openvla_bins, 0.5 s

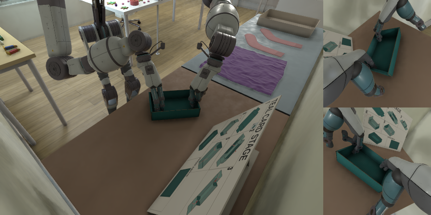R -32 -54 849, 2 67 75, 28 71 -64, 119, tips 21 -33 141, 30 148 141, 6 149 142. L 174 -47 841, 11 61 79, 62 -66 42, 41, tips 22 -16 154, 22 -105 155, 10 -50 87. Base. Camera 596, 2 -71 -71

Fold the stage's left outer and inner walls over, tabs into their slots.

128 128 128 128 128 128 255 128 128 128 128 128 128 128 128 128 128 129 128 128 128 128 109 128 128 128 128 127 127 127 126 131 128 128 128
